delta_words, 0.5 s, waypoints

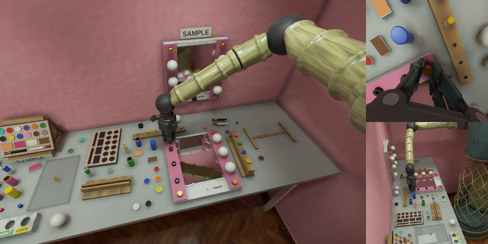R -75 686 554, 0 100 0, 52 0 86, 21. Camera 1541, 0 72 70, 100 0 0

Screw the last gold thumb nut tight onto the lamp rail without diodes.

R left 2 up 1 away 1 cw 60 close 21
